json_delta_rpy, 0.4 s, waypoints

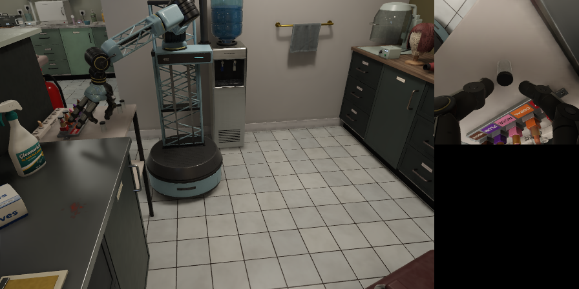R 733 -349 935, -11 -18 -98, 70 -71 5, 36, tips 0 -31 176, 30 124 157, 0 28 178, -30 125 157. Base. Camera 2019 52 1486, -86 9 -50, 12 99 -2

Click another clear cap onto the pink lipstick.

{"arm": {"position": {"x": -0.9, "y": 0.4, "z": -26.0}, "grip": 0.21, "thumb": {"thumb_x": 0.0, "thumb_y": 4.0, "thumb_z": 0.0}, "index": {"index_x": 0.0, "index_y": -0.1, "index_z": 0.1}, "middle": {"middle_x": 0.0, "middle_y": -3.5, "middle_z": 0.0}, "ring": {"ring_x": 0.0, "ring_y": 0.2, "ring_z": 0.4}}}
